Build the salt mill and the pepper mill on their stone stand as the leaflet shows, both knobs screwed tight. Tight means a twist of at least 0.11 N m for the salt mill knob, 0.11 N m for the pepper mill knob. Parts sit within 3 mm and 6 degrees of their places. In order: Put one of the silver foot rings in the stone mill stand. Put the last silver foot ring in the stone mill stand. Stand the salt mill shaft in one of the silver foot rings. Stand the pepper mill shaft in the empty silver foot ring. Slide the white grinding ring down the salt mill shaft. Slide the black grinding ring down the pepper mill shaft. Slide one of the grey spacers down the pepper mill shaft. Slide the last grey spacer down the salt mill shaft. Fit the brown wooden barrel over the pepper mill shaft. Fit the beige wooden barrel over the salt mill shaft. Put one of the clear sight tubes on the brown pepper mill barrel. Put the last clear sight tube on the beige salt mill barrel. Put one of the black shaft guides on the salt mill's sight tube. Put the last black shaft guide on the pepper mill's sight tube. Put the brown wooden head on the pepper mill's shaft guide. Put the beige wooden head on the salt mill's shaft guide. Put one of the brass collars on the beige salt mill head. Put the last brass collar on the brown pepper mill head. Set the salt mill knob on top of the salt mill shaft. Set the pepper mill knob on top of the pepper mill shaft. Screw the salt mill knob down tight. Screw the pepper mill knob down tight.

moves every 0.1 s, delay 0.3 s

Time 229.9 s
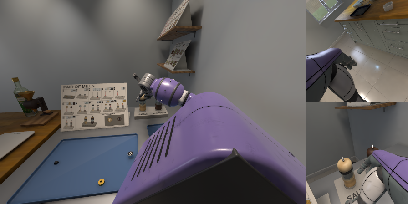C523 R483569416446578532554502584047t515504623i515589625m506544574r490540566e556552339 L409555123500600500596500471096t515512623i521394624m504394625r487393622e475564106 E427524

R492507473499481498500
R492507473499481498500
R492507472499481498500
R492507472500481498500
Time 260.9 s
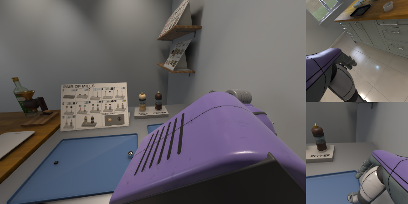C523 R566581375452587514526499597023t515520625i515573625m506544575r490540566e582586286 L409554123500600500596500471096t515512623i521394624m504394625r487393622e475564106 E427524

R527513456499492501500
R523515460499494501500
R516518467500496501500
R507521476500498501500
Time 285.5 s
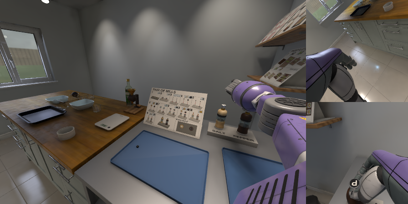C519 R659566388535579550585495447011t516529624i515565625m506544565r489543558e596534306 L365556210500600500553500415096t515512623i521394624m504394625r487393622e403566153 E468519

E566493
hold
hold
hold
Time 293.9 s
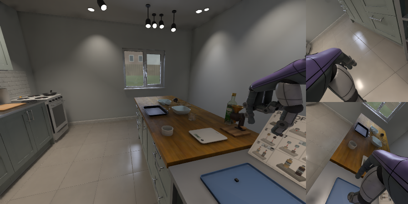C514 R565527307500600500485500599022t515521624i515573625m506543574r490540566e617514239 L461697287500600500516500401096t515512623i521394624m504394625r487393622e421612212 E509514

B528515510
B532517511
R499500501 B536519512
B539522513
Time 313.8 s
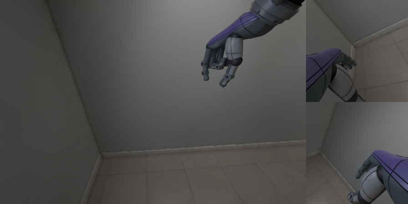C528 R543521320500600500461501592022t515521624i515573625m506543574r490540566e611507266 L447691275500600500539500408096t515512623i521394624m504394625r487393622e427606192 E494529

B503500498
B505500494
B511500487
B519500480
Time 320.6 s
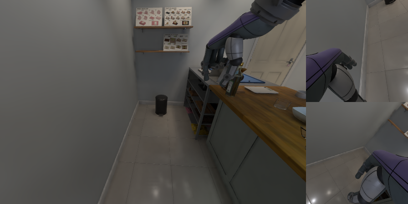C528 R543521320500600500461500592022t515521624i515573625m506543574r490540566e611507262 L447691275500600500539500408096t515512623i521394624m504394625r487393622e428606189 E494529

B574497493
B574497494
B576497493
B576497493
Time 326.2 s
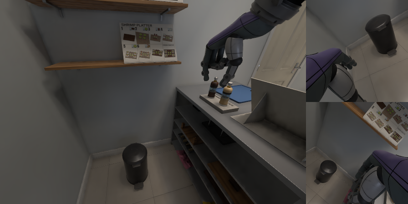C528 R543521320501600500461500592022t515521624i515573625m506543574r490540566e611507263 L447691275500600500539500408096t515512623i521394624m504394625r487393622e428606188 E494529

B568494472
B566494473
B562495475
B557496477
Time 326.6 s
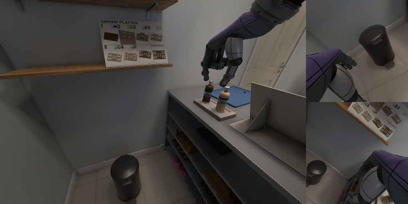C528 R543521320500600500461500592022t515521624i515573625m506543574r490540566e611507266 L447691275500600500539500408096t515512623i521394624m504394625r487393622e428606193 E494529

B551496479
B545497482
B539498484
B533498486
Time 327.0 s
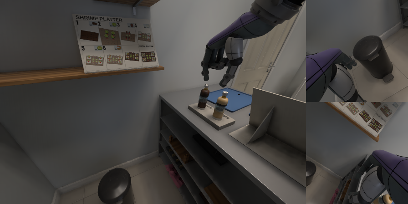C528 R543521320501600500461501592022t515521624i515573625m506543574r490540566e611507265 L447691275500600500539500408096t515512623i521394624m504394625r487393622e428606192 E494529

B525498490
B517499494
B509500497
B506499495
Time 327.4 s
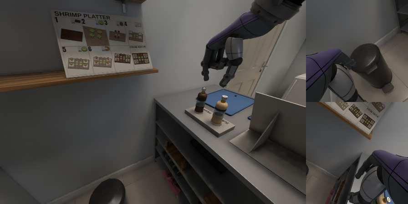C528 R543521320501600500461501592022t515521624i515573625m506543574r490540566e611507264 L447691275500600500539500408096t515512623i521394624m504394625r487393622e428606190 E494529

B512497485
B525495471
B539492457
B550489445
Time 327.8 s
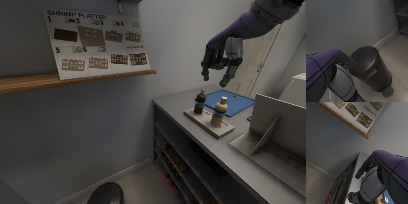C528 R543521320501600500461500592022t515521624i515573625m506543574r490540566e611507266 L448691275500600500539500408096t515512623i521394624m504394625r487393622e428606192 E494529

B556487438
B559486433
B561486431
B559487433
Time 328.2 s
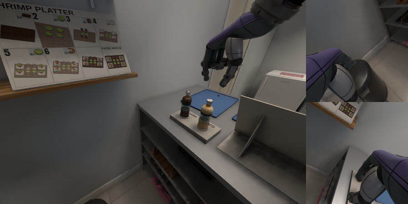C528 R543521320501600500461500592022t515521624i515573625m506543574r490540566e610507265 L448691275500600500539500408096t515512623i521394624m504394625r487393622e428606187 E494529

B554487438
B548489445
B538491457
B526494471
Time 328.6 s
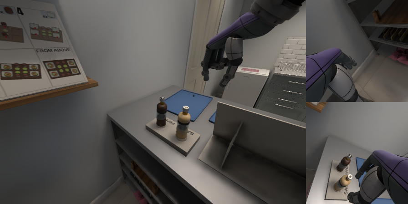C528 R543521320501600500461501592022t515521624i515573625m506543574r490540566e610507265 L448691275500600500539500408096t515512623i521394624m504394625r487393622e428606187 E494529

B513497484
hold
hold
hold
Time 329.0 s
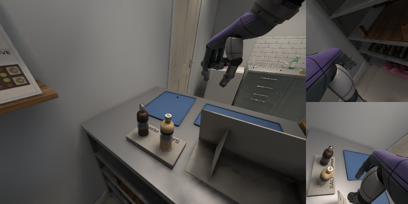C528 R543521320500600499461501592022t515521624i515573625m506543574r490540566e611507265 L447691275500600500539500408096t515512623i521394624m504394625r487393622e427606191 E494529

hold
hold
hold
hold
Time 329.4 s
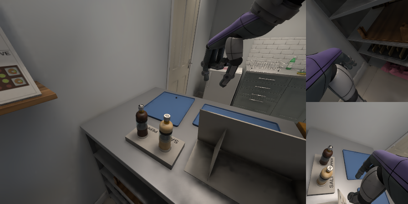C528 R543521320501600500461500592022t515521624i515573625m506543574r490540566e611507266 L447691275500600500539500408096t515512623i521394624m504394625r487393622e428606193 E494529

hold
Rt500495501i500506501m500500505
Rt499485502i501517502m499506525
Rt500474501i504523501m498530545
Rt500472498i506525498m499554544
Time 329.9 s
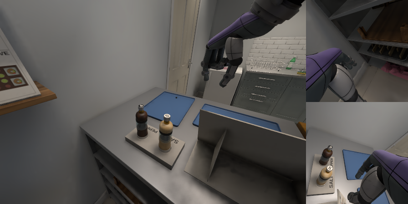C528 R543521320501600500461500592022t515521624i515573625m506543574r490540566e611507266 L447691275500600500539500408096t515512623i521394624m504394625r487393622e428606193 E494529

Ri506517497m501555526
Ri505509498m503534506
Ri503503499m502516500
hold
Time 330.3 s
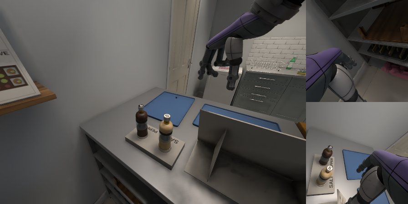C528 R543521320501600500461500592070t515497625i519596627m504569619r490540566e611507266 L447691275500600500539500408096t515512623i521394624m504394625r487393622e428606193 E494529

R500499500t500499500 L500499501
R500492499e501481488 L500493502e514497493
R500483498501500500500e500461476 L500484504501500500500e526491488
R501474497502500500500e498451472 L499476503e529485487
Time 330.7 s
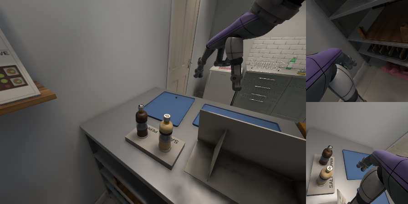C528 R543521320501600500461500592096t515488623i524605624m507606626r490540566e611507266 L447691275500600500539500408096t515512623i521394624m504394625r487393622e428606193 E494529

R501471497e495451473 L499472502501500500500e528482488
R500472499e494454477 L500473502e525481491
R500477500e494459481 L500478501e523481494
R500482501e493461482 L500481499e523482495
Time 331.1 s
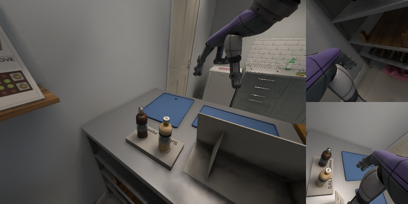C528 R543520322501600501461499592096t515488623i524606624m507606626r490540566e611499260 L447690279500600501539501408096t515512623i521394624m504394625r487393622e435608191 E494529

R500488502e492464485 L501487495499500501500e523482496
R500497504499500500500e493472490 L501496493498500500500e523486498
R500504504e495486496 L501502495e516494499
Le506500499
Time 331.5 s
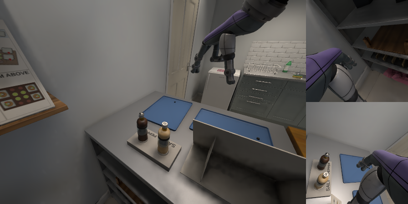C528 R542520328501600501461499592096t515488623i524606624m507606626r490540566e606489256 L446690286501600502539501408096t515512623i521394624m504394625r487393622e447610194 E494529

L500499500
hold
hold
hold
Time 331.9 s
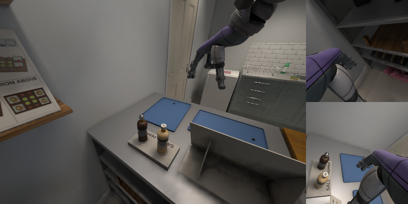C528 R542525332501600499461501592096t515488623i524606624m507606626r490540566e605489258 L446694286501600500539500408096t515512623i521394624m504394625r487393622e451612196 E494529

R503499500500501500500
R507498499500502500500
R511496499501502501500e505501493
R515496499501503501500e506501489
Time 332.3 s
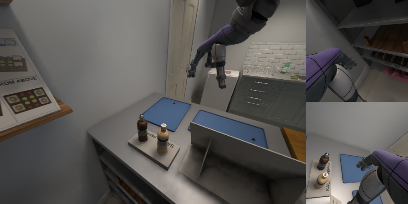C528 R542524331501600500461500592096t515488623i524606624m507606626r490540566e605489258 L446694286501600500539500408096t515512623i521394624m504394625r487393622e451612196 E494529

R518496498501504501500e507501487 L500500500
R522496497501504501500e509503486
R525494496502504501500e510504483
R528496496502505502500e511506482
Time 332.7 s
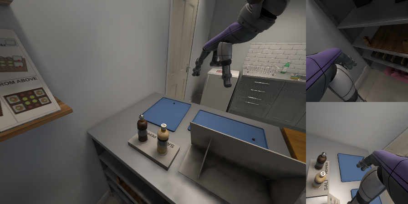C528 R547523331499600501465499594096t515488623i524606624m507606626r490540566e607489254 L446694286501600500539500408096t515512623i521394624m504394625r487393622e451612196 E494529

R530496495502506503500e512508481
R531496493502506503500e513510479
R532500492501505504500e513513480
R531501491501504505500e514516480
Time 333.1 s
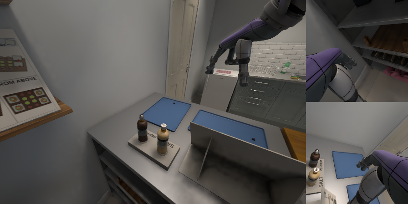C528 R557522330497600503470496595096t515488623i524606624m507606626r490540566e611491248 L446694286501600500539500408096t515512623i521394624m504394625r487393622e451612196 E494529

R530503491501504506500e514518480
R527507491501503506500e514521481
R524509491500502507500e513523484
R520510491500501508500e512525487
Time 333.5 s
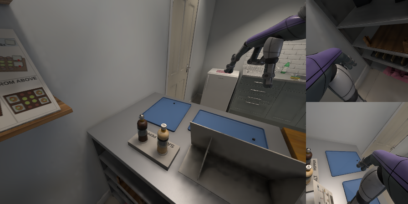C528 R570521327491599506478492597096t515488623i524606624m507606626r490540566e617497239 L446694286501600500539500408096t515512623i521394624m504394625r487393622e451612196 E494529

R515513493500500508500e512528490
R509515494501498508500e511530494
R503515496500496508500
R497516498500494508500e507528503
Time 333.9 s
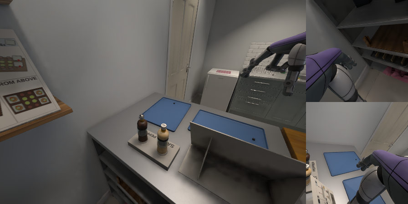C528 R580525323480598507482489598096t515488623i524606624m507606626r490540566e623508232 L446694286501600500539500408096t515512623i521394624m504394625r487393622e451612196 E494529

R491516500500492508500e506530508
R484514501501491507500e504527512
R478513502501489506500e502524517
R473510503501488504500e501521521
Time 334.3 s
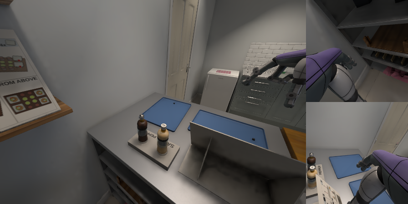C528 R581532321465594507477485596096t515488623i524606624m507606626r490540566e628524232 L446694286501600500539500408096t515512623i521394624m504394625r487393622e451612196 E494529

R470508503501487503500e498517524
R467505502502486502500e497514526
R465504501502486500500e495508526 Le501500500
R464501500503486499500e494502526
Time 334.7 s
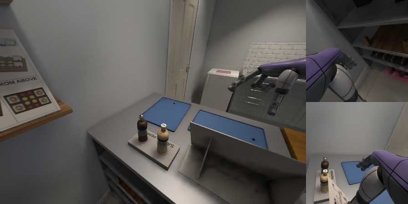C528 R570537322458591502463481591096t515488623i524606624m507606626r490540566e628533241 L446694286501600500539500408096t515512623i521394624m504394625r487393622e451612196 E494529

R462499499503485497500e492497529
R463499497503485496500e492493526
R468499496503487495500e491490523
R470498495503488494500e491487521
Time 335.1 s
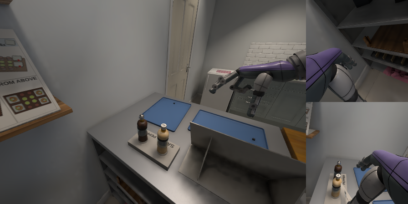C528 R555538322458591496444478580096t515488623i524606624m507606626r490540566e625535252 L446694286501600500539500408096t515512623i521394624m504394625r487393622e451612197 E494529

R473498494504488493500e490484519
R476499494504489492500e491484516
R479499494504491492500e490481514
R482500494503492492500e491481511
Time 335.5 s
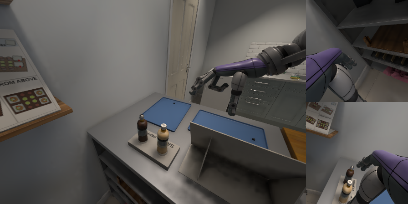C528 R543538321466594492430480568096t515488623i524606624m507606626r490540566e622531260 L446694287501600500539500408096t515512623i521394624m504394625r487393622e451612197 E494529

R486498494503493492500e492481508
R489500495503494491500e492481507
R492500496503495492500e493481505
R494500497503496493500e493483503
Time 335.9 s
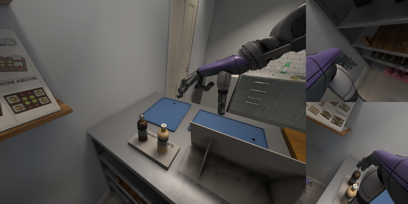C528 R534538318480598494418487555096t515488623i524606624m507606626r490540566e617521267 L446694286501600500539500408096t515512623i521394624m504394625r487393622e451612196 E494529

R495499497503497494500e494484500 Le500499501
R497500498502498494500e494485500
R498500498502498495500
R499499498502498497500
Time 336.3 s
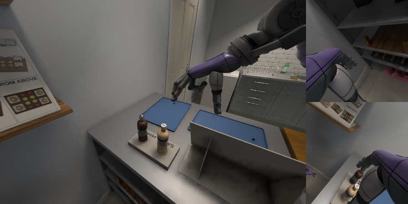C528 R531538317491600497413494549096t515488623i524606624m507606626r490540566e615516268 L446694287501600500539500408096t515512623i521394624m504394625r487393622e451612197 E494529

R499499499501499498500e498494499
R499500500500500498500e497492499
hold
hold
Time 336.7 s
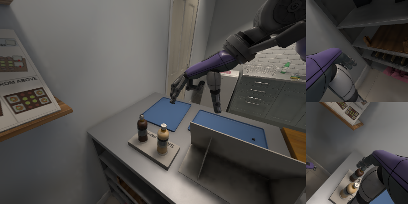C528 R530538315499600500411499546096t515488623i524606624m507606626r490540566e613510268 L446694286501600500539500408096t515512623i521394624m504394625r487393622e451612197 E494529

hold
R499504503t500506501i500492501m500496499
R496508508500499500500t500512501i500487501m500490499
R492514516500497500500t500514502i500486501m500489500
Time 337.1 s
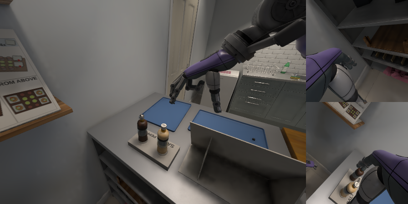C528 R530537315500600500411500546096t515488623i524606624m507606626r490540566e612509268 L446694286501600500539500408096t515512623i521394624m504394625r487393622e451612196 E494529

R488520523500494500500t500511501i500488500m500487500
R484527530501489500500i500488500m500487500
R481532534501485500500t500503498i500489500m500488500
R480535537500483500500t500507499i500489500m500488500e473510533
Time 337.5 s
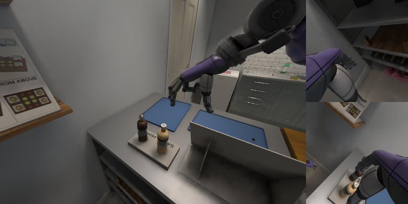C528 R528542320500600500410500543078t515500626i524592626m507596625r490540566e609510273 L446694286501600500539500408096t515512623i521394624m504394625r487393622e451612196 E494529

R481533536500483501500t500510500i500494500m500488500
R483532532501485501500t500511500i500495500m500494500
R486531526501488500500t500511500i500496500m500495500
R492527516501492500500t500501500m500499500
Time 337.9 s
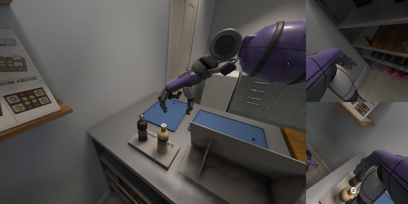C528 R521554333500600499403500525060t515506625i524579626m507582625r490540566e601513283 L446694286500600500539500408096t515512623i521394624m504394625r487393622e451612196 E494529

R496523508501496500500t500505499i500494499m500495499r500500498
R499517503t500502500i500499500m500498500r501500500
R499511501t500504500i500499500r501500500
R500505500t501508499i500498500m500497500r500500499
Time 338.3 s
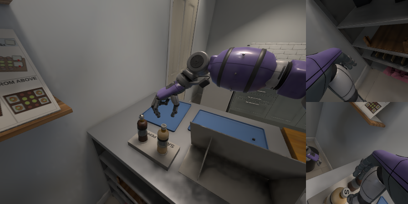C528 R515567344500600499400500507041t515518625i524573626m507575625r490540566e591521293 L446694286501600500539500408096t515512623i521394624m504394625r487393622e451612196 E494529

R500502500500499500500t500501500i500501500m499500500r499500501
Ri500502500m500501500
Rr500500501
hold
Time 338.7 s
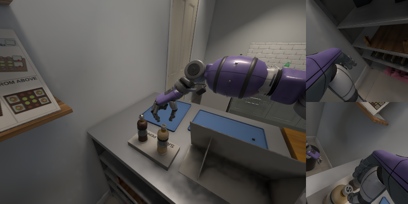C528 R514572345500600500400500506035t515521624i524571625m507572625r491540565e590524295 L446694286501600500539500408096t515512623i521394624m504394625r487393622e451612196 E494529

hold
R500503500t500503500i500499500m500499500
R500507500500501500500t500508499i500496500m500497500r500500498e500499500
R501513500t500502500i500499500m500499500r500499500
R500516500500501500500t500499500r500500501
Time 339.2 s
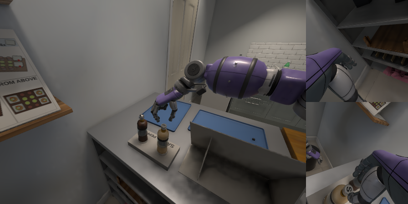C528 R514572345500600500400500505037t515521624i524573625m507573625r490540566e590524295 L446694286501600500539500408096t515512623i521394624m504394625r487393622e451612196 E494529

R500517500i500501500r500500501
R500514500
R500510500
R500506500
